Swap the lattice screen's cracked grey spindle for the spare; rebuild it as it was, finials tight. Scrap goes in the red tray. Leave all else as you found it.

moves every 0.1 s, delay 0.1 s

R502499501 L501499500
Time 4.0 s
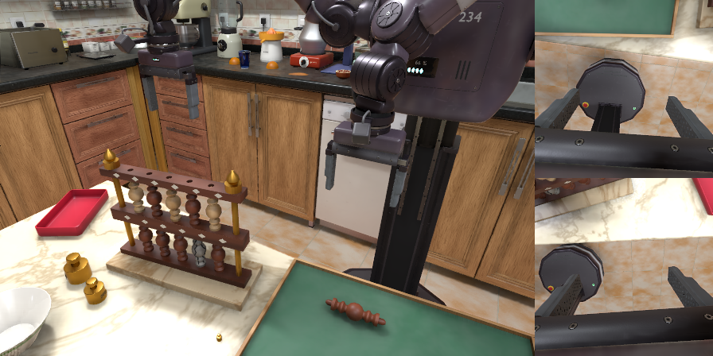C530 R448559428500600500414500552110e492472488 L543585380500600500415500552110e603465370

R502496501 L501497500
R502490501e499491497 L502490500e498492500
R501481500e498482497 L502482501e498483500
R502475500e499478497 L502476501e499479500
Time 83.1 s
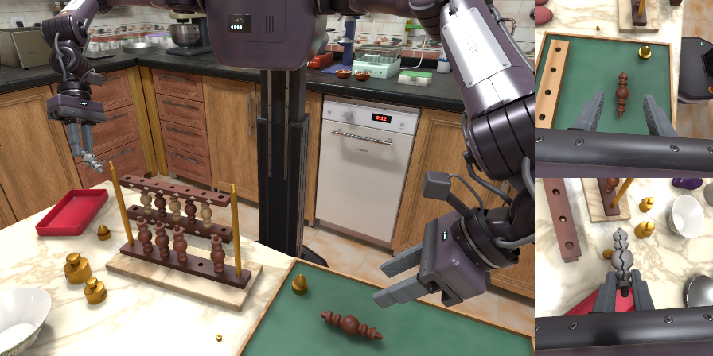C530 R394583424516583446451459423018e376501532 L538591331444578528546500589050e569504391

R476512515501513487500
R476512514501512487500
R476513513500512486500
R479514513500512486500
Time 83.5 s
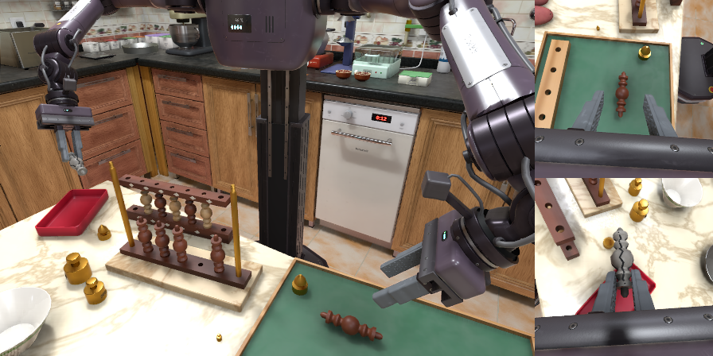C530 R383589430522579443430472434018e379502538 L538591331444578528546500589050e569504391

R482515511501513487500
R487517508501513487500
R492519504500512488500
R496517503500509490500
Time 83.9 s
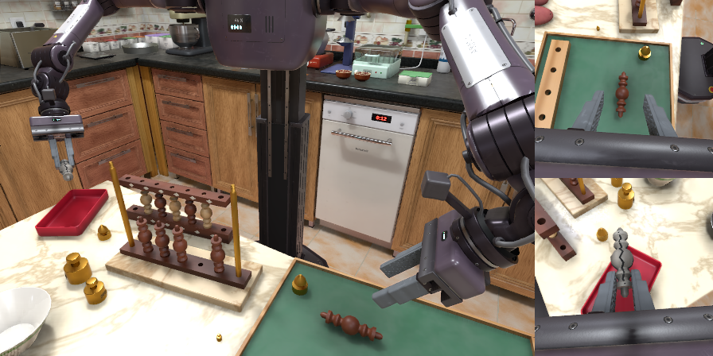C530 R375596435527574438414489450018e379502538 L538591331444578528546500589050e569504391

R499512502500507493500
R501507501500504496500
hold
hold
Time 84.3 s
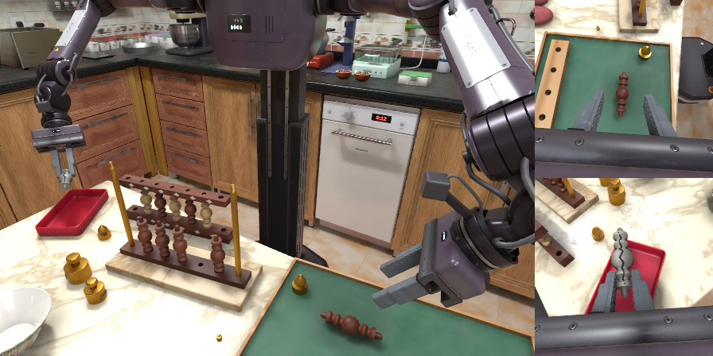C530 R374602435529571435409500459018e377502534 L538591331444578528546500589050e569504391

R501498501500500500500
hold
R501499500
hold
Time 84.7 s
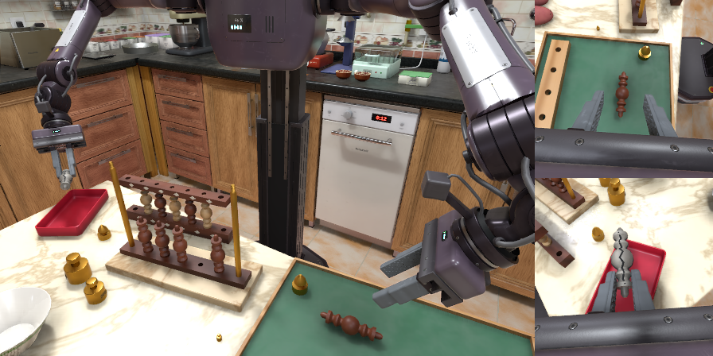C530 R374602435529570435409500459018e377502535 L538591331444578528545500589050e569504391

L502500501
hold
hold
hold
R501501501 L501502502
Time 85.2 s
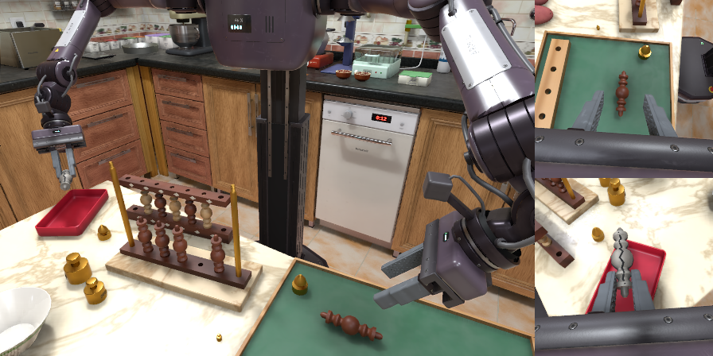C530 R374602435529571435409500459018e377502534 L538591331444578528546500589050e569504391

R501508501e498508496 L501508502e496512499
R500516501e498516496 L500516502e495520499
R500521501e498520495 L500521501e495524499
R500521500e498519494 L500521501e496524499
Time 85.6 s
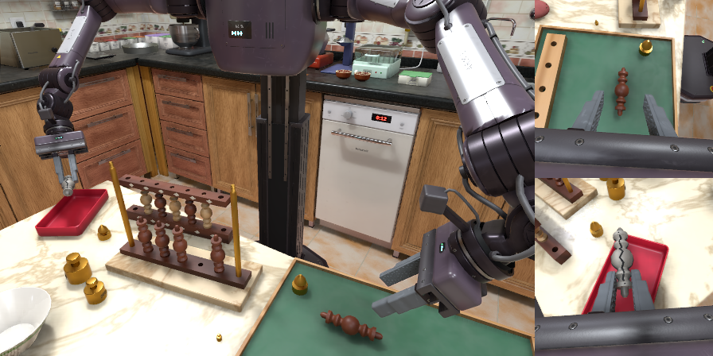C530 R374608435529570435409500459018e377505534 L539597331444578529545500589050e568508391

R501519501e499518496 L501519502e497521499
R501512501e500517501 L501512502e499516499
Re501510502 L501503501500500500500e499508499
R501499502
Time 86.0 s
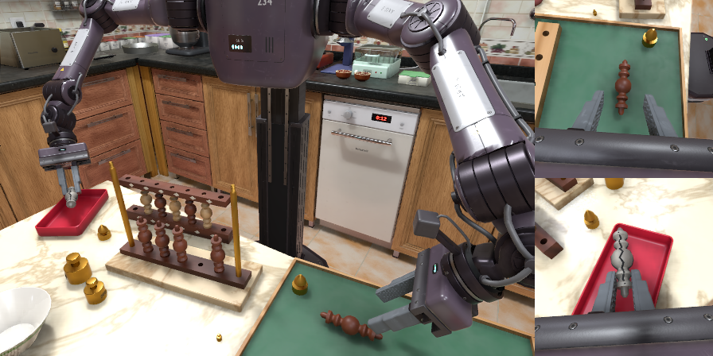C530 R374615435529570435409500459018e377514533 L539604331444578529546500589050e568517391

hold
hold
hold
R502509500 L500504502
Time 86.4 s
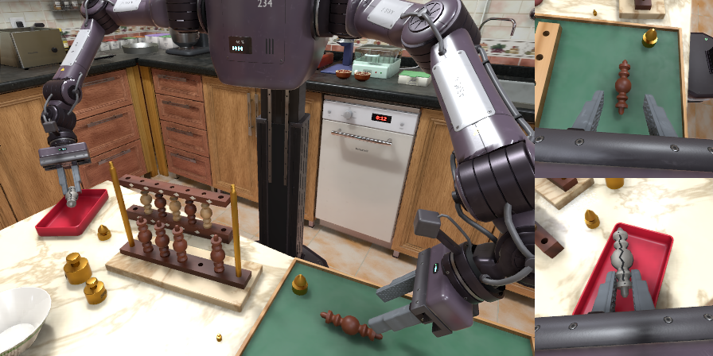C530 R374615435529571435409500459018e377514534 L539604331444578529546500589050e569517391

R502519500 L499509503
R502520500 L498516502
R501515500 L497520502
R500512501e498505489 L498520503
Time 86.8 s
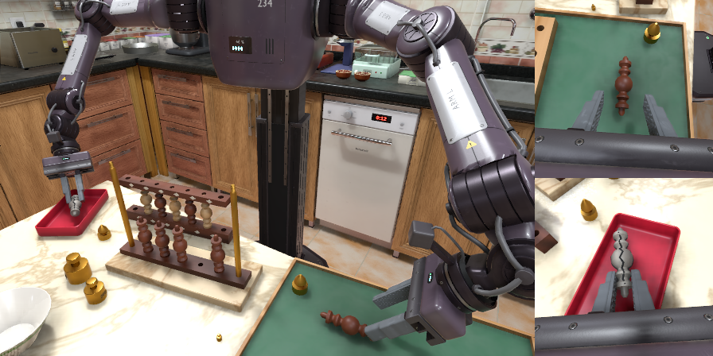C530 R374622435529570435409500459018e375515529 L538609331444578529546500589050e567520391

R501508501e500506492 L498516503
R501505502e500504495 L499512502
R501503501e499503495 L499509502
L499506503
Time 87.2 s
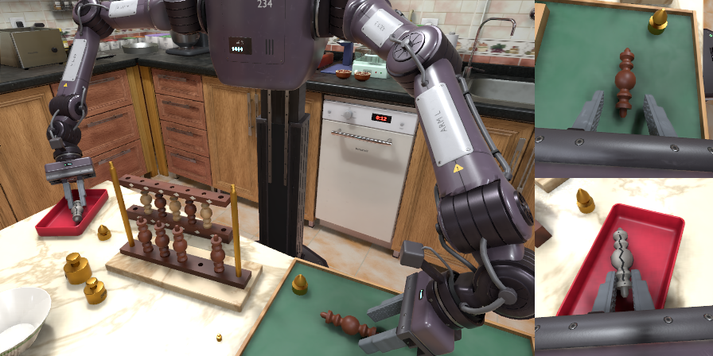C530 R374626435529571435409500459018e375517526 L537616332444578529546500589050e564527391

L500503502
hold
hold
R500499501500500500518 L500499502500500500460
L500499502500500500460
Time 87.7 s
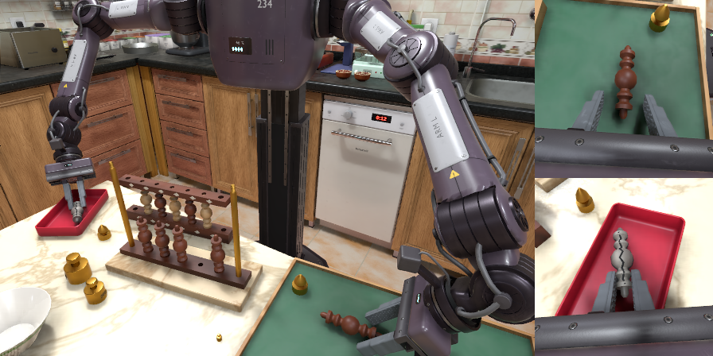C530 R374626435529571435409500459018e374517526 L536618332444578529546500589050e564529391

L501499502500500500460
hold
L501499502500500500460
L501499502500500500467
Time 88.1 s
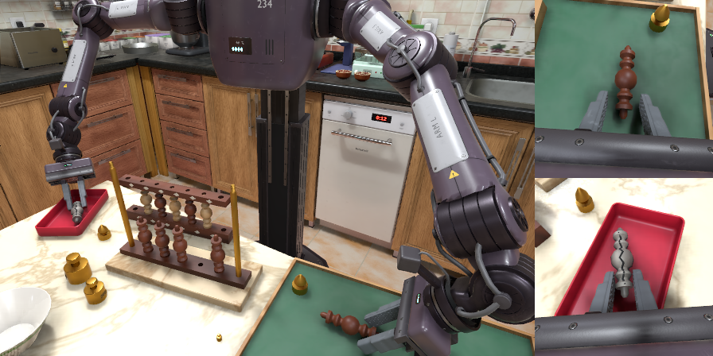C530 R374626435529571435409500459029e374517526 L536618332444578529546500589033e563529391

R501499501 L500499502
hold
hold
R501496501 L500497502
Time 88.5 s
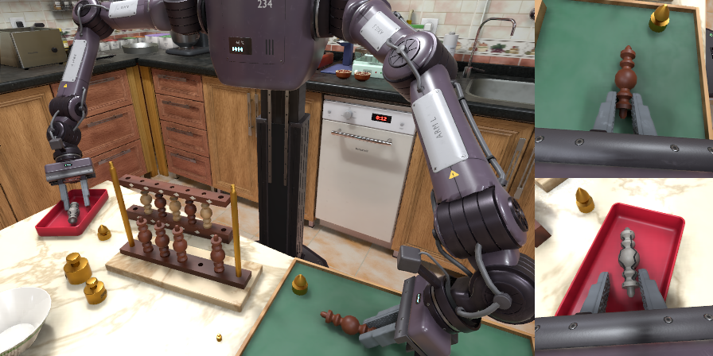C530 R374626435529571435409500459036e375517526 L536618332444578529546500589019e563529391

R501493501 L501493502
R501487500 L501488502
R501483501 L501484502
R500480501 L500482502
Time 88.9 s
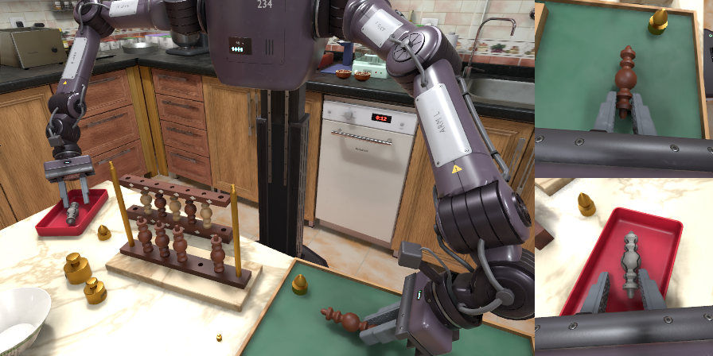C530 R374623435529571435409500459036e375516528 L536615332444578529546500589019e565526391

R500481500 L501483502
R501486501 L500487502
R501491501 L500492501
R501496500 L501496501
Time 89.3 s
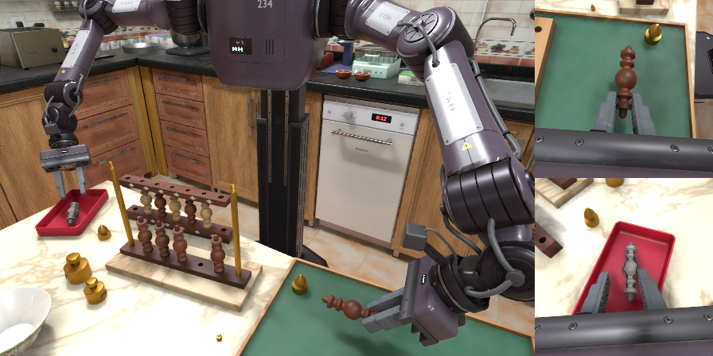C530 R374616435529571435409500459036e377514533 L536609332444578529546500589019e567520391

hold
hold
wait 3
R501499501
R502499500
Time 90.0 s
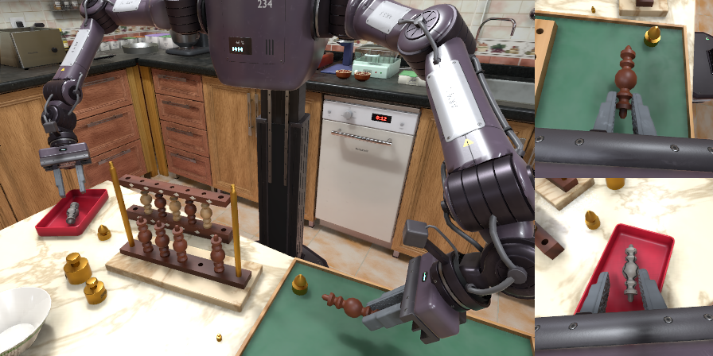C530 R374615435529571435409500459036e377514534 L536608332444578529546500589019e568519391

hold
hold
R501499501
hold
R501495501500500500519 L499495503499501500500
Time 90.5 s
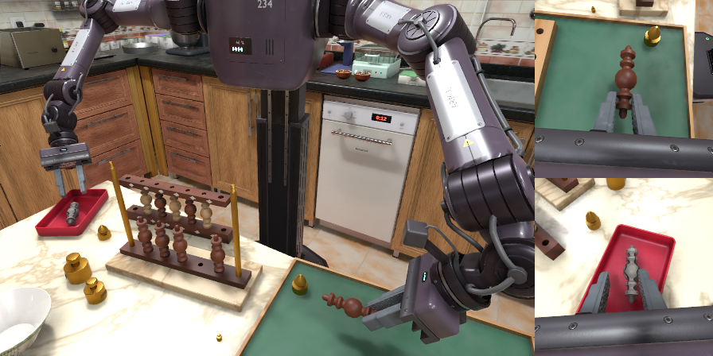C530 R375615434529571435409500459036e377514534 L536608332444578529546500589019e568519391

R501489501500499500500 L496489504497502499500
R502485501500498500500 L492478504494504498500
R505483501501496500500 L486466506491506496500
R508485501501493501500 L481460509489508495500e516469506
